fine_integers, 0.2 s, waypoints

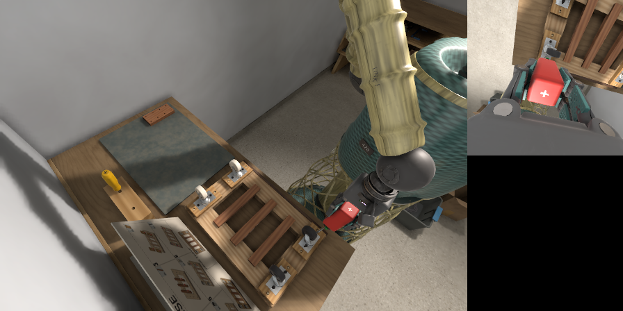R 428 175 1102, 2 2 -100, 43 -90 -1, 42. Base. Camera 821 259 1652, -25 -52 -81, -94 33 8
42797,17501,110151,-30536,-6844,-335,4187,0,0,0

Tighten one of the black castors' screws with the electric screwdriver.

42899,17437,109541,-30535,-6844,-334,138,1,2,1
